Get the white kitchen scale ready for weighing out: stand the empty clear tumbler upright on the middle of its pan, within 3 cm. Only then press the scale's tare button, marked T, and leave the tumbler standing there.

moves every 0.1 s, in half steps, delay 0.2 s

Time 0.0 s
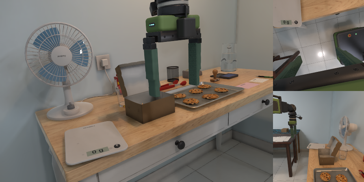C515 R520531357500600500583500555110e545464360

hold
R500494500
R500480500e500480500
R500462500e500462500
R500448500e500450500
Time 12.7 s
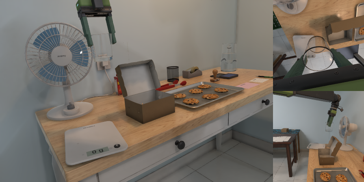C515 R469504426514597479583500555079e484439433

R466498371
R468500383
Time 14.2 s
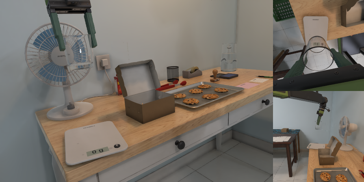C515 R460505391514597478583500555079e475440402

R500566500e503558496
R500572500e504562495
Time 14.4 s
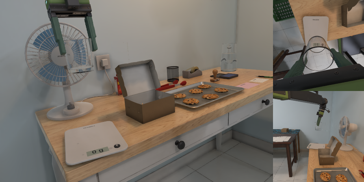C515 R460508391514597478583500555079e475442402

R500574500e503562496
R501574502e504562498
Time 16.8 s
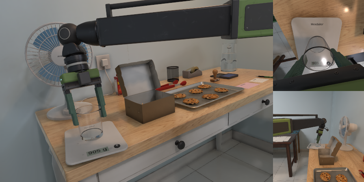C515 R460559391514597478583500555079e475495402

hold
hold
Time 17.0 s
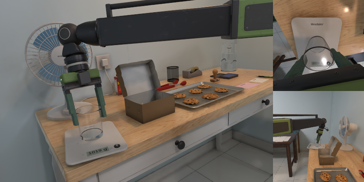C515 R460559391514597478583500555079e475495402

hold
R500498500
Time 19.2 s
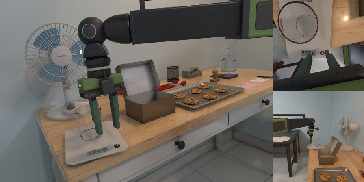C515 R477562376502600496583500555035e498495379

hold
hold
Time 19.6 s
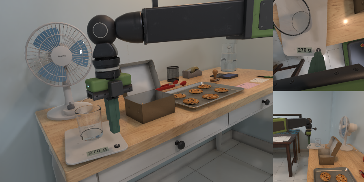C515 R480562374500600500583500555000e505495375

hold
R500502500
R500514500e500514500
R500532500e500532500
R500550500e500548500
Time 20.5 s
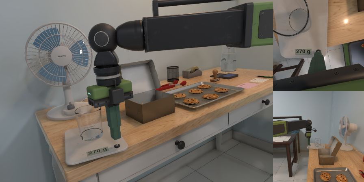C515 R480568374500600500583500555000e505501375

hold
hold
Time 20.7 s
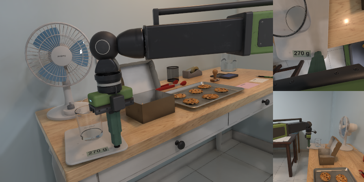C515 R480572374500600500583500555000e505505375

hold
hold
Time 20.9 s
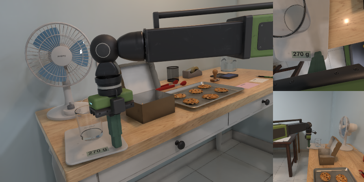C515 R480573374500600500583500555000e505506375

R500502500
hold
hold
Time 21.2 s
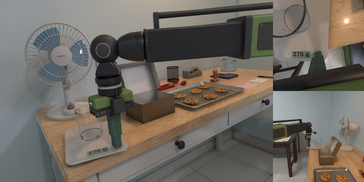C515 R480573374500600500583500555000e505506375

hold
hold
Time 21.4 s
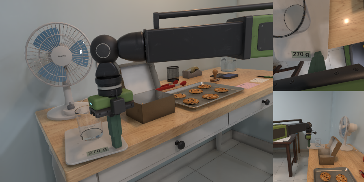C515 R480573374500600500583500555000e505506375

R500492500e500492500
R500476500e500476500
R500456500e500460500
R500438500e500446500
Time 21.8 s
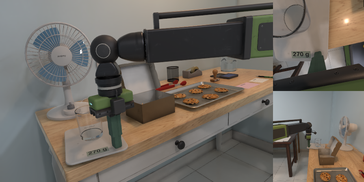C515 R480573374500600500583500555000e505506375

R500426500e500438500
R498424501e500438500
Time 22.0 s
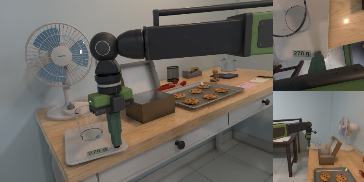C515 R480571374500600500583500555000e505504375

R498424501e500436500
R501432502e500438500
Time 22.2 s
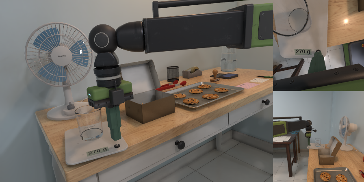C515 R480566374500600500583500555000e505499374

R501450502e500450500
hold
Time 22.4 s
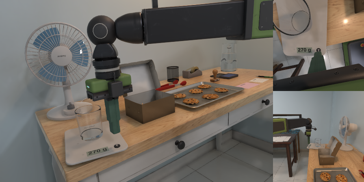C515 R480561374500600500583500555000e505494375

hold
hold
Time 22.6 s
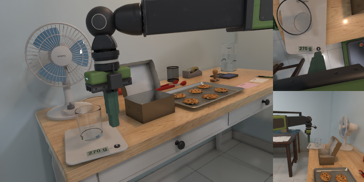C515 R480556374500600500583500555000e505489375

hold
R523500488500500500540
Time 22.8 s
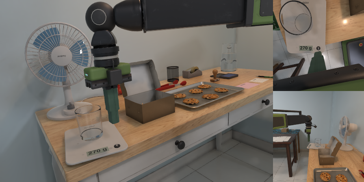C515 R480555374500600500583500555000e505488375

R546500476500500500540
R573500462500500500540
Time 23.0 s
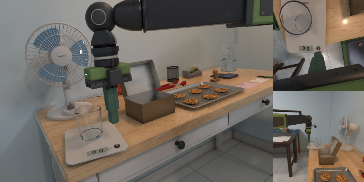C515 R480555374500600500583500555000e505488375

R584498458500500500540
R582500459500500500540
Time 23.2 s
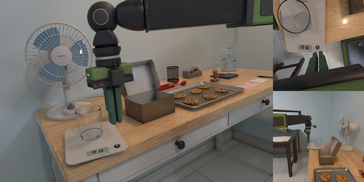C515 R483555373500600500583500555013e508488374

R570500465500500500540
R546500476500500500540
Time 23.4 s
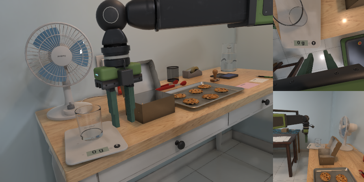C515 R489555370500600500583500555042e514488371

R525500487499500498539
hold
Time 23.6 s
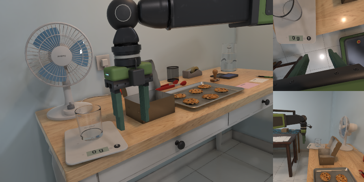C515 R495555367499600500583500555071e520488368

hold
hold
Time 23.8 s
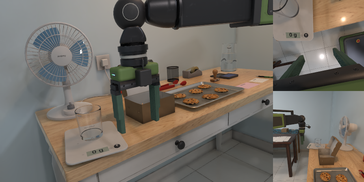C515 R498555365499600500583500555100e523488367

hold
hold
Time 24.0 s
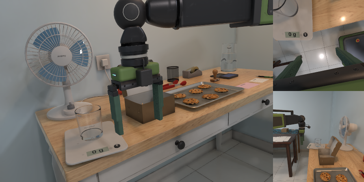C515 R498555365500600500583500555110e523488367

hold
hold
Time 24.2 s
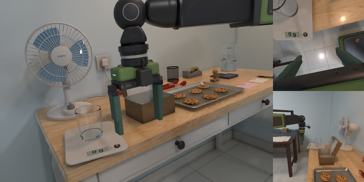C515 R498555365500600500583500555110e523488367

hold
hold
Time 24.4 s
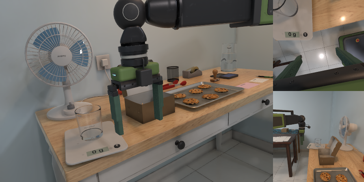C515 R498555365500600500583500555110e523488367

hold
hold
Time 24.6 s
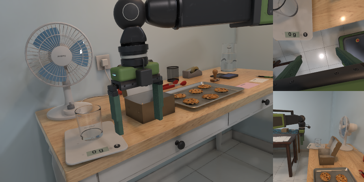C515 R498555365500600500583500555110e523488367

done
